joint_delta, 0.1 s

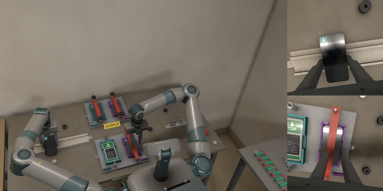R joints 111 24 -91 122 111 -86 103, 436 -43 76, -1 0 -100, -8 -100 0, 38. L joints 117 51 -121 83 108 -83 22, 656 430 26, 0 -1 -100, -8 -100 1, 71. Torso joints 507. Base. Camera -544 415 1379, 68 -34 -65, -41 -91 5

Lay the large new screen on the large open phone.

R515583515556525480481500 L525500509551506485550494 B500500500
